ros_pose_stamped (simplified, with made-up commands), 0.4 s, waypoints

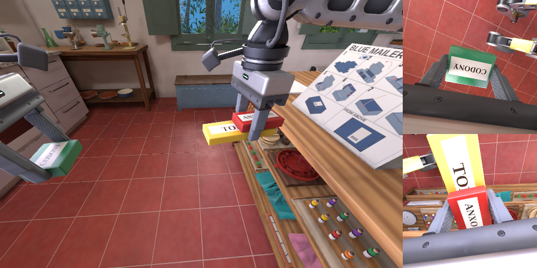R 349 -180 153, 0 0 -100, 100 0 0, 53. L 349 183 152, 1 -21 -98, -100 0 -1, 68. Base. Head -14 38. Camera 123 -21 332, 77 -19 -61, -24 -97 0
right_pose: {position: {x: 0.3492, y: -0.1801, z: 0.1528}, orientation: {x: 0.708, y: 0.707, z: 0.000, w: 0.001}}
right_gripper: {position: 0.0534}
left_pose: {position: {x: 0.3485, y: 0.1830, z: 0.1524}, orientation: {x: 0.703, y: -0.703, z: 0.075, w: 0.071}}
left_gripper: {position: 0.0677}
base: {forward: 0.0000, left: 0.0000, turn_left: 0.000}
head: {pan: -0.247, tilt: 0.662}

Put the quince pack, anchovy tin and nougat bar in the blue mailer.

right_pose: {position: {x: 0.3498, y: -0.1800, z: 0.1533}, orientation: {x: 0.708, y: 0.707, z: 0.000, w: 0.000}}
right_gripper: {position: 0.0500}
left_pose: {position: {x: 0.3491, y: 0.1830, z: 0.1524}, orientation: {x: 0.703, y: -0.703, z: 0.074, w: 0.072}}
left_gripper: {position: 0.0639}
base: {forward: -0.0267, left: 0.0000, turn_left: 0.000}
